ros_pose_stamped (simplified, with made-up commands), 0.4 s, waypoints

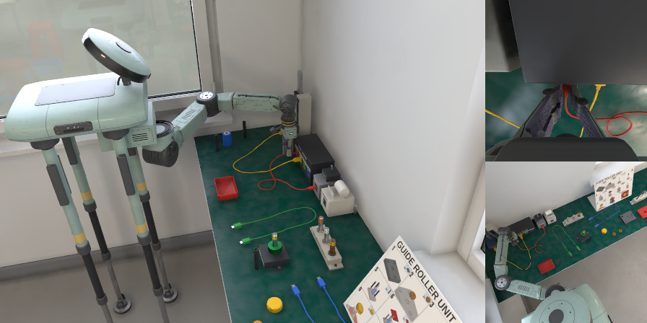R 793 150 54, 0 0 -100, 2 -100 0, 12. Base. Camera 322 -1508 1175, 12 82 -56, 98 -19 -6
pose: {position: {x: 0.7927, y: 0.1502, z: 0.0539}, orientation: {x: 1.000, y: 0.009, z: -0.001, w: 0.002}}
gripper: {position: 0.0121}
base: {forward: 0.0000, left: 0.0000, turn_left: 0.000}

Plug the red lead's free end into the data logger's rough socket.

pose: {position: {x: 0.8128, y: 0.1505, z: 0.0540}, orientation: {x: 1.000, y: 0.009, z: 0.006, w: 0.000}}
gripper: {position: 0.0000}
base: {forward: -0.0003, left: 0.0000, turn_left: 0.000}
